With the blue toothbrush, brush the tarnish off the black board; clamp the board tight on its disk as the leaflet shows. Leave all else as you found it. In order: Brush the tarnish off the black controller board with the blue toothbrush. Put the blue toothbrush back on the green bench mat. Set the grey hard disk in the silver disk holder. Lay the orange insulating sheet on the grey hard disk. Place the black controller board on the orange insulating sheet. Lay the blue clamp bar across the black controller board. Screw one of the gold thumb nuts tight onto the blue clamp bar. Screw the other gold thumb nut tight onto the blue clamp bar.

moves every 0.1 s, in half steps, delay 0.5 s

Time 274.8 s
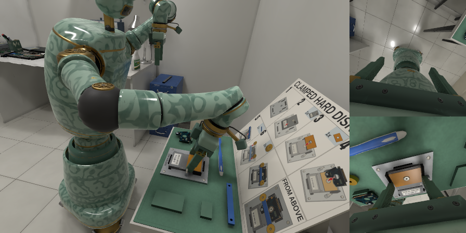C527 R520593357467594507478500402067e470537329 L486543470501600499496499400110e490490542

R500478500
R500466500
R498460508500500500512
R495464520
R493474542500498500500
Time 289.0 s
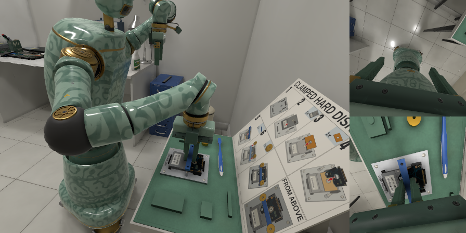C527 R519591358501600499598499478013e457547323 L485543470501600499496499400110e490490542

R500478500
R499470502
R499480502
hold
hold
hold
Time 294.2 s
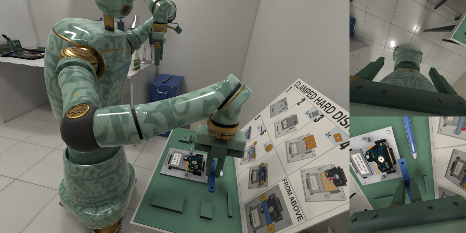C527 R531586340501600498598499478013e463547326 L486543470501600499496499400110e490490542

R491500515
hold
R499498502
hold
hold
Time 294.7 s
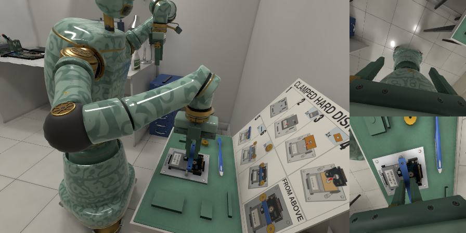C527 R520586356500600499598500478013e457545323 L486543470501600499496499400110e490490542

R500500500
R500504500
R499508502
R499510502
R500512500
R500512500
R500514500
R499514502
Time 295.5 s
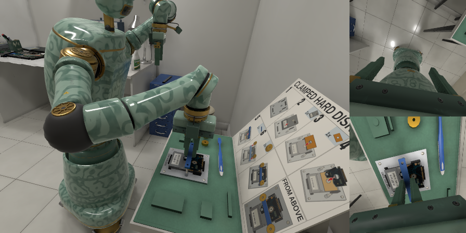C527 R519587357500600499598500478013e457545323 L486543470501600499496499400110e490490542

R497512501
R498508499
R500504500
hold
hold
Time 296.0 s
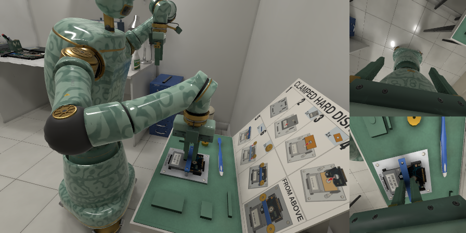C527 R519590357500600499598500478013e457547323 L486543470501600499496499400110e490490542

R499500502500502500513
hold
hold
hold
R498494499
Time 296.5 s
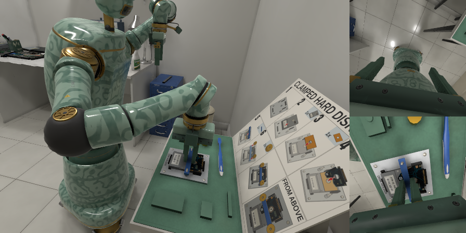C527 R519593357500600499598500478013e457547323 L486543470501600499496499400110e490490542

R498482499
R501474506500498500516
R508468514500496500500
R514474523500476500500
R519484530500444500500
R524492541500422500500
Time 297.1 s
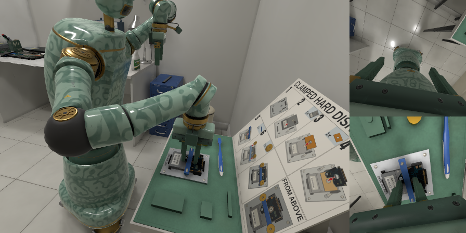C527 R519592358500600499597500477026e457547323 L486543470501600499496499400110e490490542

R528496550500414500500e551526531
R532498555500412500500e554530538
R534500556500414500500e552526541
R532500555500416500500e549520542
R532500555500416500500e546510540
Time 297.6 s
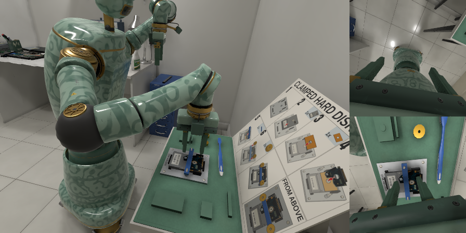C527 R522586362500600499600500499042e462546325 L486543470501600499496499400110e490490542

R527498547501426498500e537498532
R520498536501442498500e526498526
R512500522500466500500
R505500510500486500500
hold
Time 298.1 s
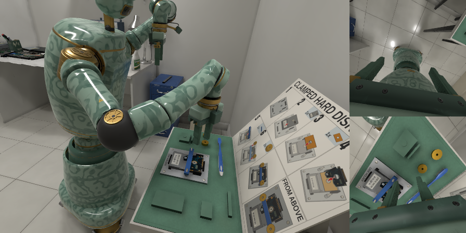C527 R531586377499600499569501572042e476553336 L486543470501600499496499400110e490490542

R498498499
hold
hold
R500514500
R500530500
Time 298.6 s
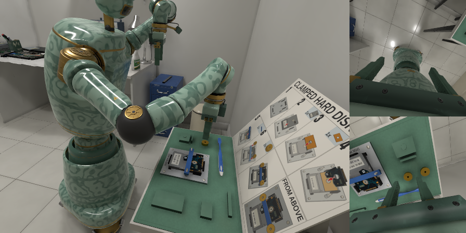C527 R536586385499600499530501595042e483553342 L486543470501600499496499400110e490490542

R498536499501500498500
R498532499
R500528500
R499524502
R499514502
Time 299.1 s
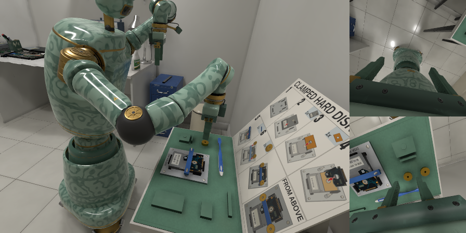C527 R536587385499600499530501595042e483554342 L486543470501600499496499400110e490490542

hold
hold
R497498501500500500472
hold
hold
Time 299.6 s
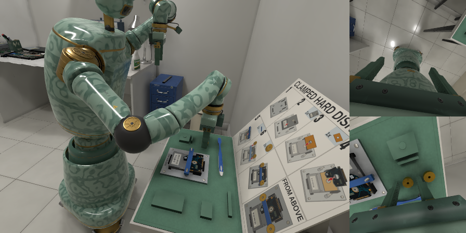C527 R536596385500600500530500595042e481560343 L486543470501600499496499400110e490490542

R500500500
hold
hold
R498476499
R496454495500496500500
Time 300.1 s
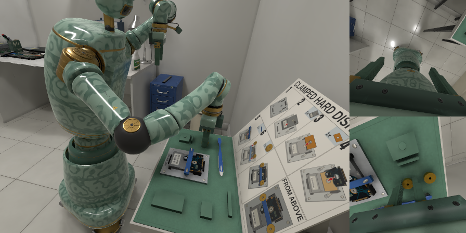C527 R536597385500600500530500595023e481561343 L486543470501600499496499400110e490490542

R485450474498474499500
R473460448500448500500
R463476426500426500500e449482450
R456492414500410500500e435490446
R452498410500404500500e427500450
R452500407499402502500e426498457
R454500411499406502500e429498463
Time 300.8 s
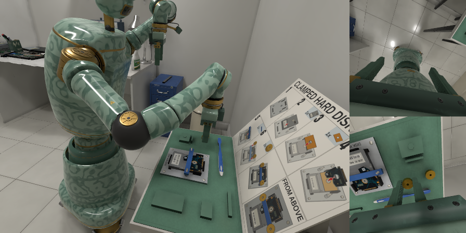C527 R534588381500600499517501599023e480556341 L486543470501600499496499400110e490490542

R459500421500416500500
R470500442498436499500
R481498462497458501500
R490498482499480502500
R495498492500494500500
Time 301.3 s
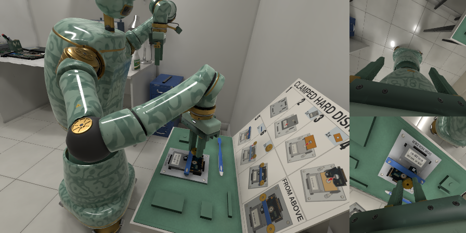C527 R522586357500600500437500578023e463554327 L486542470501600499496499400110e490490542

R498500499
hold
hold
hold
R500500500
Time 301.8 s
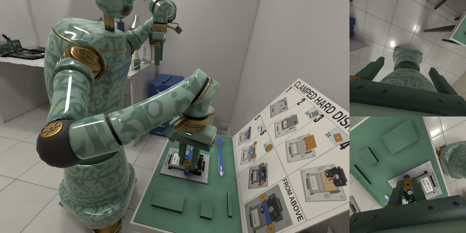C527 R516586346500600500410500544023e452554323 L486543470501600499496499400110e490490542

R500502500
R500506500
R500508500
R500510500
R499512502
R497510501
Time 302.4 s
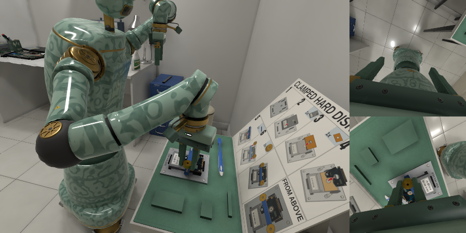C527 R516587345500600500410500544023e452554322 L486543470501600499496499400110e490490542

R498508499
hold
R498504499
hold
hold
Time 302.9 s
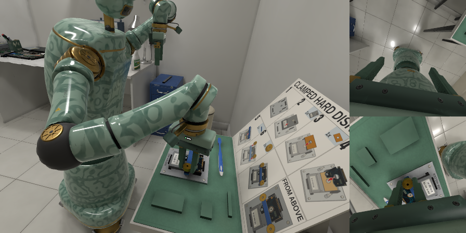C527 R516590346500600500410500544023e451556323 L486543470501600499496499400110e490490542

R498504499500546500500
R498504499500584500510
R498504499499562502500
R498502499500524500500
R499498502500504500500
hold
R497498505
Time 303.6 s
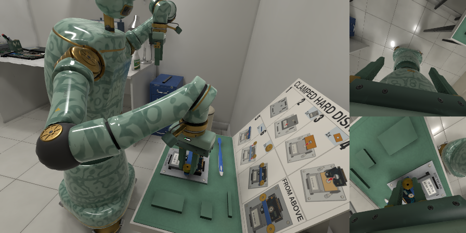C527 R516590346500600500417500556023e451556323 L486543470501600499496499400110e490490542

R491498506
R483498497
R475498487
R471498494
R469498509
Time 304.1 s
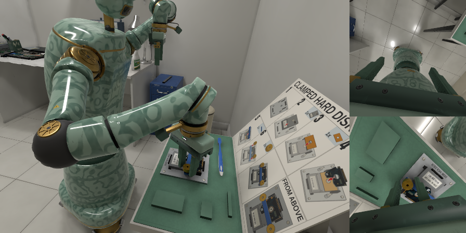C527 R516591346500600500436500577033e451554322 L486543470501600499496499400110e490490542

R472498523
R479500530
R494500529
R507498530
R522498530
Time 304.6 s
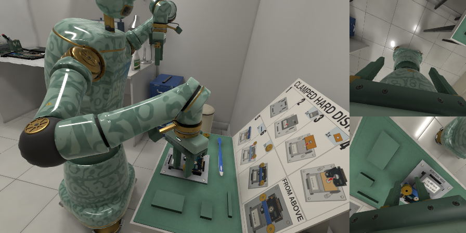C527 R512591344500600499436501577035e446551320 L486543470501600499496499400110e490490542

R530498523
R532498517
R531498510
R530498493
R525498478
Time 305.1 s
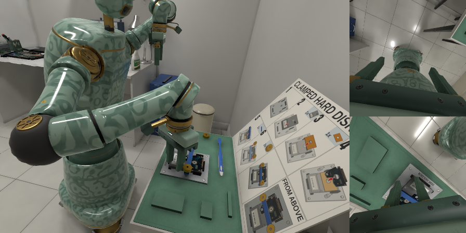C527 R508591351500600499436500577032e445551320 L485542470501600499496499400110e490490542

R516500470
R508500468
R492500467
R477500472
R470498477
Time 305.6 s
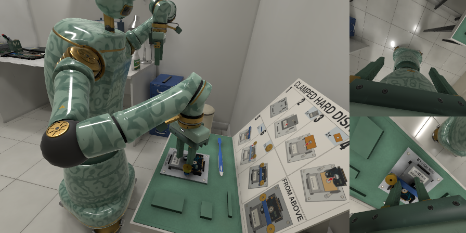C527 R516591354499600500436500577032e454555323 L486543470501600499496499400110e490490542

R471498482
R471500494
R469500509
R472498523
R479498530
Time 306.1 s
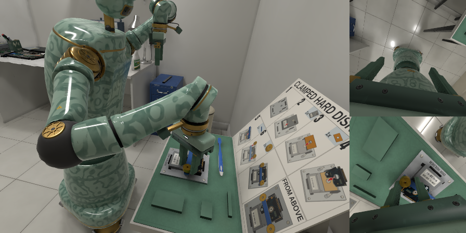C527 R516591347500600500435500576033e451554322 L486543470501600499496499400110e490490542

R494498529
R508500529
R522498530
R529498525
R532498517
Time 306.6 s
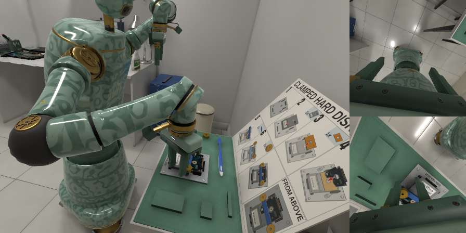C527 R509591346500600499436501577033e443550319 L485543470501600499496499400110e490490542

R532498508
R530498493
R527498479
R518498471
R508498468
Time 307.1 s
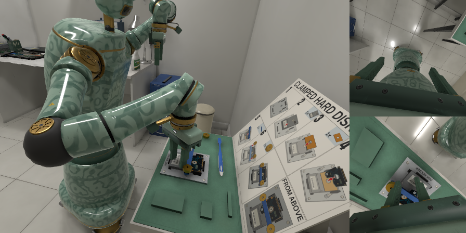C527 R511591354499600500436500577032e449553321 L486543470501600499496499400110e490490542

R492500467e483502494
R479500473
R481500486
hold
hold
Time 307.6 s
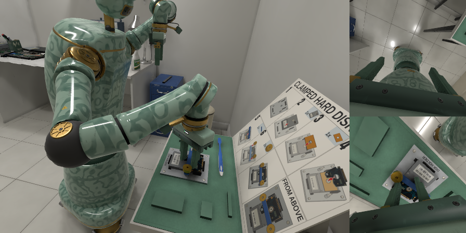C527 R518590352499600500435499576033e455555324 L486543470501600499496499400110e490490542

R499498502
R497498501
R488498493
R476500485
R469500493
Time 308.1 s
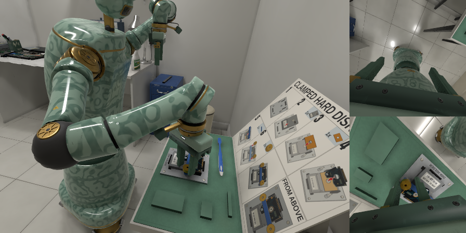C527 R515591346500600499435500576034e450555322 L486543470501600499496499400110e490490542

R468498506
R471498520
R478498529
R491498530
R504498528
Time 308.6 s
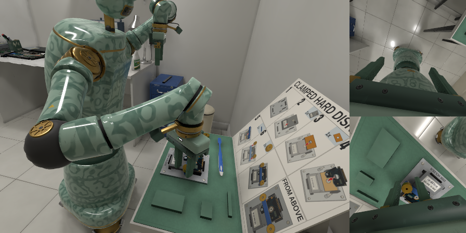C527 R513591344500600499436501577035e448554321 L486543470501600499496499400110e490490542

R517498529
R526498526
R531498519
R531498514
R533498499
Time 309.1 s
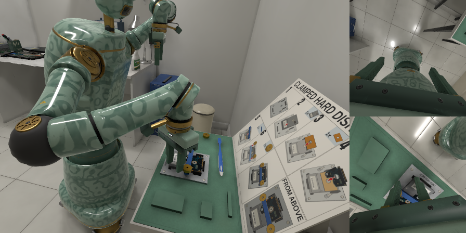C527 R507591349500600499436501577033e444551320 L485543470501600499496499400110e490490542

R536498484
R528498473
R515498465
R494498464
R478500470
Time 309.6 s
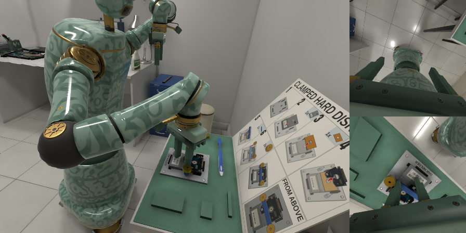C527 R514591355499600500436500577033e452555323 L485543470501600499496499400110e490490542

R481498481
R493498493
hold
R500500500500500500481
hold
